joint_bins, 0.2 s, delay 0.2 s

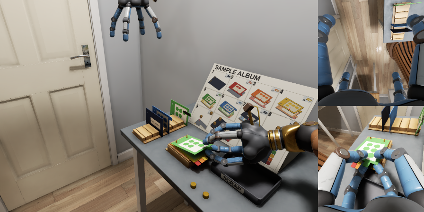R joints 28 49 -91 64 124 -70 44, 587 106 76, -43 81 -39, 66 -1 -76, 28, tips 0 -24 179, 24 0 179, 0 23 178, -24 0 179. L joints 82 87 -81 101 89 -99 149, 589 582 392, -1 0 -100, 64 -77 0, 195, tips 0 110 179, 110 0 179, 0 -110 179, -110 0 179. Torso joints 452. Base. Camera 122 -224 496, 53 72 -45, 80 -60 0

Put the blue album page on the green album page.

135 136 121 141 123 131 135 30 128 131 127 125 128 127 128 126 127 131 128 127 128 128 128 128 128 128 128 255 128 128 128 128 128 128 128 128 128 128 128 128 127 128 128 128
